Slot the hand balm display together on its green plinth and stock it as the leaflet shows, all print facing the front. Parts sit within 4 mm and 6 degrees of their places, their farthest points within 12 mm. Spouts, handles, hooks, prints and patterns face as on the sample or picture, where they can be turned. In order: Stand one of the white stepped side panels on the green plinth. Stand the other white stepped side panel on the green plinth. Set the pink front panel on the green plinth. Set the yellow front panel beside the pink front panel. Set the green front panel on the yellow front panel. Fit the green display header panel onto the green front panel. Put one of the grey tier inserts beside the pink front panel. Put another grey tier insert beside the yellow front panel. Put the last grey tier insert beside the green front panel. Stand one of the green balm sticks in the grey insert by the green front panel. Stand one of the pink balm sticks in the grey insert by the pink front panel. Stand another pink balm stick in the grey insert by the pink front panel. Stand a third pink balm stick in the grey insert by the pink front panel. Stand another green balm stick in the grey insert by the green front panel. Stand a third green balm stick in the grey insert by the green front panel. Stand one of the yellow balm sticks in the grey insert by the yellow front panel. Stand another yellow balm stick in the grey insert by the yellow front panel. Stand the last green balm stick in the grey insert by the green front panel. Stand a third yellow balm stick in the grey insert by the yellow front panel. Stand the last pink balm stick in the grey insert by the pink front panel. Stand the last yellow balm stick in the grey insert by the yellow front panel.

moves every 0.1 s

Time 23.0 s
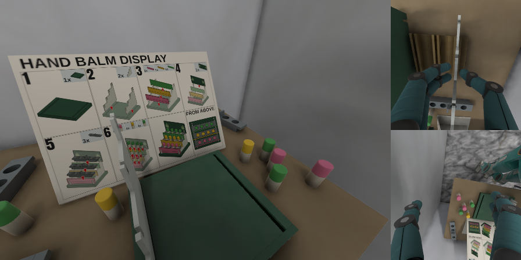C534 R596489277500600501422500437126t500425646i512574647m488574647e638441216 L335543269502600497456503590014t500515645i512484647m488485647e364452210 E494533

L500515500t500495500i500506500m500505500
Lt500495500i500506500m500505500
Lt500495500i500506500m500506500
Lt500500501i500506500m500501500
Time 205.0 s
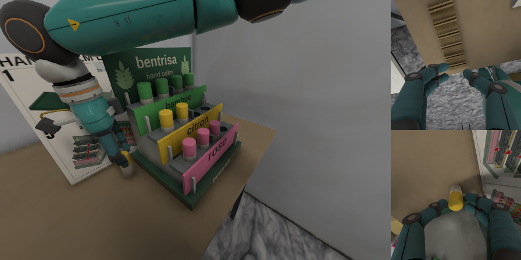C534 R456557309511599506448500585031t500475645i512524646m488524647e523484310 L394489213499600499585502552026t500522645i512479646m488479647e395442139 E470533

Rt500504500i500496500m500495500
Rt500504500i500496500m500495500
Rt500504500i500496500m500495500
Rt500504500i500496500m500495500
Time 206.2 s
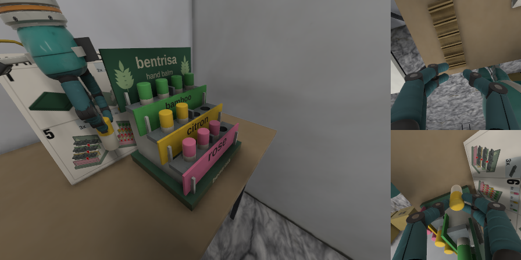C534 R454529306510599507450499587019t500481645i512519646m488518646e522470312 L394489213499600499585502552026t500522645i512479646m488479647e395442139 E470533

R485437489500516499500
R490437491500528499500
R498437495500538500500e496460493
R509444502500543500500e508459498
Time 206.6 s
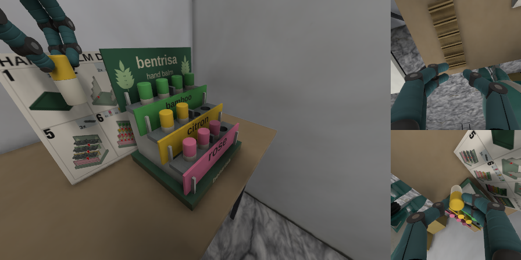C534 R451501303512599502495499600019t500481645i512518646m488518646e517454308 L394489213499600499585501552026t500522645i512479646m488479647e395441139 E470533

R519451508501545500500e519460501
R524459511500547500500e526467505
R526464510500547500500
R528470510500548500500
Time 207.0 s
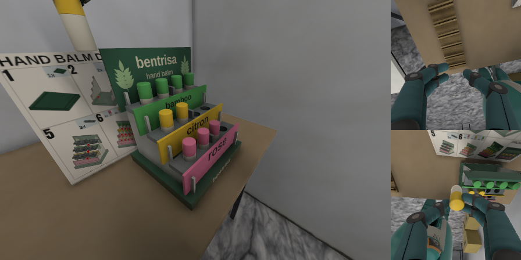C534 R462484307510599494561499579019t500481645i512518646m488518646e528440310 L394489213499600499585501552026t500522645i512479646m488479647e395441140 E470533

R530471509500547500500
R532475509500548499500
R532478508500547499500
R531478509500548500500
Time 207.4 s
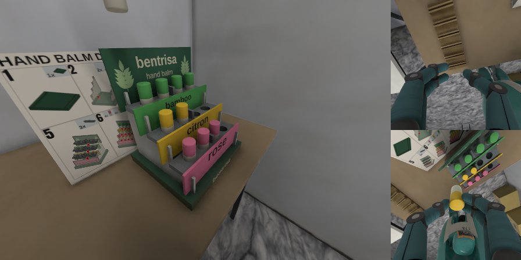C534 R476473310503599490598499518019t500481645i512518646m488518646e544433313 L394489213499600499585501552026t500522645i512479646m488479647e395441139 E470533

R531479510500548500500e540483498
R531480511500547499500e538483495
R530479512500547500500e536486494
R530480515499548500500e535488493
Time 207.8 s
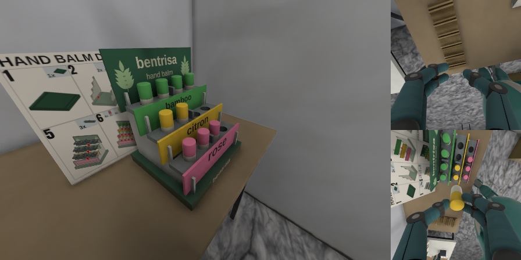C534 R489464315494599491586500448019t500481645i512518646m488518646e561426311 L394489213499600499585501552026t500522645i512479646m488479647e395442139 E470533

R529481517499547500500
R527493521499546499500
R523506524500545499500
R515525521500545499500
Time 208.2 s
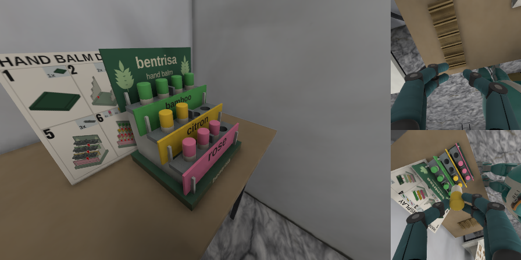C534 R500463325489599496532500405019t500481645i512518646m488518646e574424309 L394489213499600499585501552026t500522645i512479646m488479647e395442139 E470533

R507539515500547500500
R503550510500547500500
R502555506500545500500
R501559504500540500500
